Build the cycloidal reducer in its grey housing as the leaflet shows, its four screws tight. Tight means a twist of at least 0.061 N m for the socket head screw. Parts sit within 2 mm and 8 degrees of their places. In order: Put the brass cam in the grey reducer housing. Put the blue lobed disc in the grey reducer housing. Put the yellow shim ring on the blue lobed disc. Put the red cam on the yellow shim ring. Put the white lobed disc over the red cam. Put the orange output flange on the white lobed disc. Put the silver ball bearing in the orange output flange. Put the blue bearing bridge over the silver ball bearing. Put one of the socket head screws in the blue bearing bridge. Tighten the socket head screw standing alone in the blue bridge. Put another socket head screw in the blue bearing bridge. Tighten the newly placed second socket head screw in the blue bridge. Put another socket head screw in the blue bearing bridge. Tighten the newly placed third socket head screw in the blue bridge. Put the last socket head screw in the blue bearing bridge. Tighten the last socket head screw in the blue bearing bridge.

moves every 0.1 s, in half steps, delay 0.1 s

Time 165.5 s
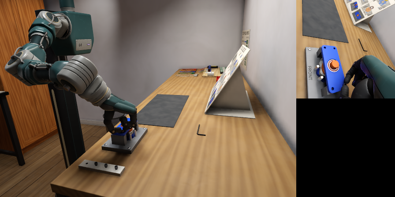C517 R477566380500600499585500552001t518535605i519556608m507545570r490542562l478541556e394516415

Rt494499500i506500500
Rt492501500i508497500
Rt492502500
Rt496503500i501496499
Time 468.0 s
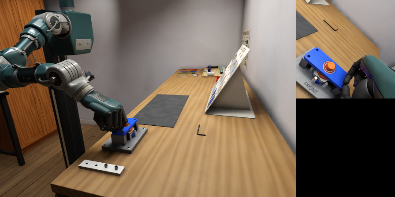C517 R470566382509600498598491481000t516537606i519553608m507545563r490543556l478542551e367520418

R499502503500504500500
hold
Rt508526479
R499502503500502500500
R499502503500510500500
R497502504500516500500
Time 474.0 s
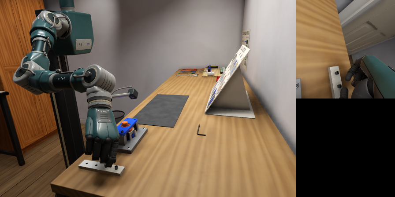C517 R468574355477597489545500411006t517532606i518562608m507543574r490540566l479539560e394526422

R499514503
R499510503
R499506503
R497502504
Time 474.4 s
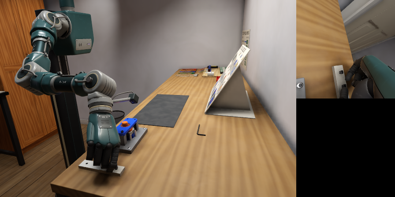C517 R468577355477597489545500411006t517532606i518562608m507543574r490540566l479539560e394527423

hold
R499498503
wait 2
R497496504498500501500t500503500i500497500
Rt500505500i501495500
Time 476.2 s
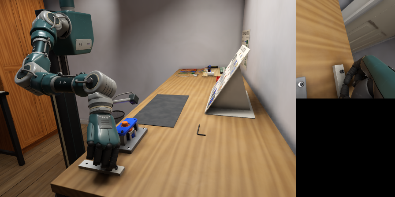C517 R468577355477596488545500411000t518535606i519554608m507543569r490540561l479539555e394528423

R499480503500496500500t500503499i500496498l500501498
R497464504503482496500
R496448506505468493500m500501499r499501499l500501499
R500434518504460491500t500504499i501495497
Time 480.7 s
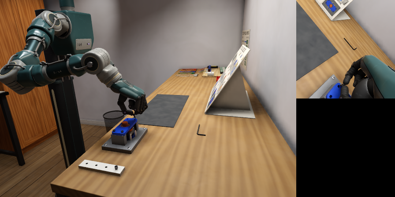C517 R485562403499600500600501500000t518535607i520552607m507545564r490543557l478542552e382525420

hold
R499498503
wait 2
R499498503496502500500
R502498504486502498500
R502498504479500499500
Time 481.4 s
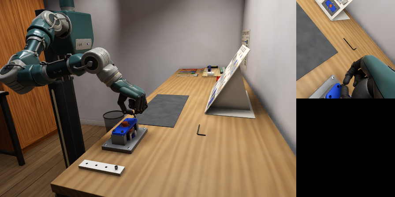C517 R485561403499600499600501499000t518535607i520552607m507545564r490543557l478542552e382524420

R502498504478500500500
R502500504478500500500
R502500504478500500500
R502500504481500498500
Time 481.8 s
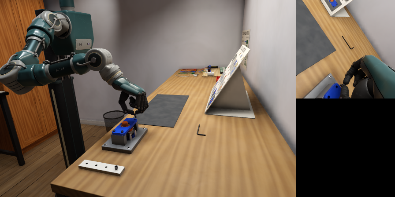C517 R485561402500599483600500499000t518535607i520552607m507545564r490543557l478542552e381525420

R500502504
R499504503
R499502503498500501500
R497502504t501505497i500497499m500499501r500500501l501499501
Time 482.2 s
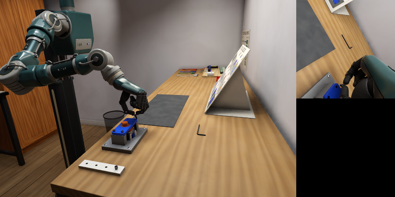C517 R486562402501597475600499499000t518535607i520552607m507545564r490543557l478542552e381525420

R497502504
R499504503
R499504503
R499498503t500505497
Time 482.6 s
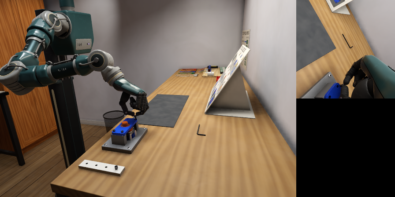C517 R486562402500597474600499499000t518535607i519553608m507544565r490543558l479541553e380526420

Rt500506497m500500499r499500499l500501499
hold
Ri501496497m500501499
Rr500500499
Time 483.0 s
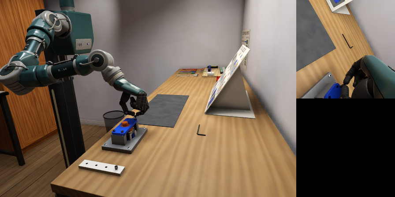C517 R486562402500597474600500499000t517536606i519553608m507544565r490543558l478541552e381526420

hold
Rt501504498i501496498
R498496501i500496498
R498494501r500500501
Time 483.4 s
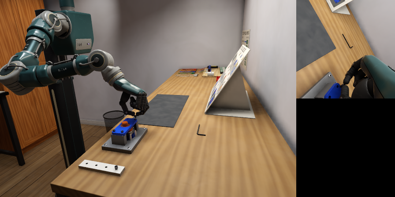C517 R486562402500597474600500499000t517536606i519553608m507545564r490542557l478542552e381526420

R499492503m500499501l500499501
R500492504
R499492503
hold
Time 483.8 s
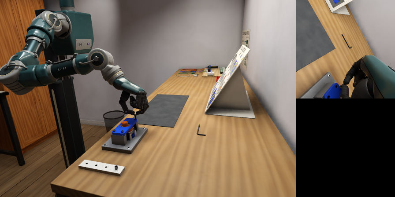C517 R486561402500597474600500499000t518536607i519553608m507544565r490542558l478541552e381525420

hold
hold
R499498503507500501500
R498498501518500500500
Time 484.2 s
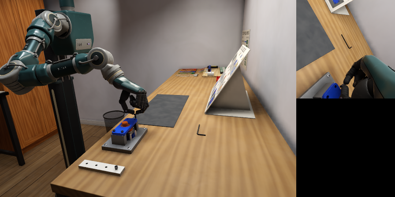C517 R486561402500597475600500499000t518536607i519553608m507544565r490542558l478541553e381525420

R497498499524500499500
R497500499527500500500
R497500499527500500500
R496500502526500498500
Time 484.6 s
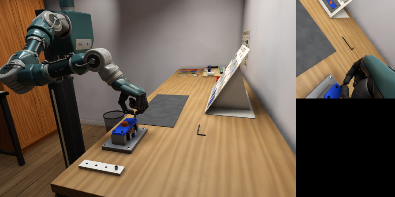C517 R485561402500600493600500499000t518536607i519553608m507544565r490542558l478541553e382524419

R496500500526500498500
R497500499527500500500
R498500501521500501500
R498500501
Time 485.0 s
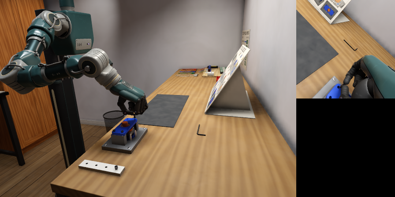C517 R485562402500599512600500499000t518536606i519553608m507544565r490542558l478541553e383524420

R499502503
hold
R499504503
R499504503
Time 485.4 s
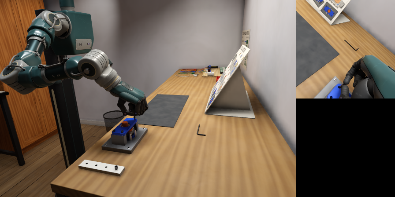C517 R485562403500599514600500499000t518536606i519553608m507544565r490542558l478541553e384525420

R499504503
R499502503
R499502503
hold
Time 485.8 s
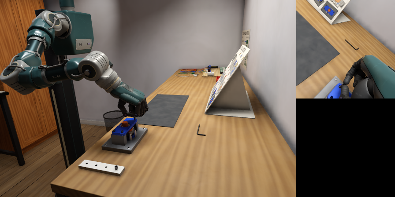C517 R485563403500599514600500499000t518536606i519553608m507544565r490542558l478541553e384525420

hold
hold
R497500504
R496500506
R498502505
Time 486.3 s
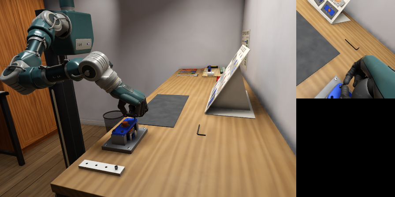C517 R485564403500599514600500499000t518536606i519553608m507544565r490542558l478541553e384525420

R498502505
R498504505
hold
R499504503
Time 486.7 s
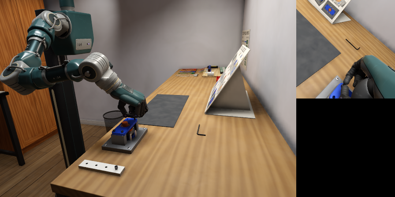C517 R485565403500599514600500499000t518536606i519553608m507544565r490542558l478541553e384526420

R499504503
R499498503
Rt500504498i501495496
Rm500501499r500500499l501501499
Ri501495497
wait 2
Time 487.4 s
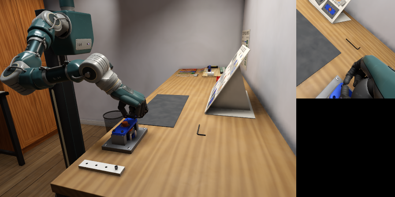C517 R485565403500599514600500499000t518536606i519553608m507545564r490542557l479542552e384526421

R497498504497500499500
R498498505484502499500t500502499i501498498
R496496506471500501500t500499500i500500499
R497496508479476499500i500501500
R498496505493448499500t500497500i499502500
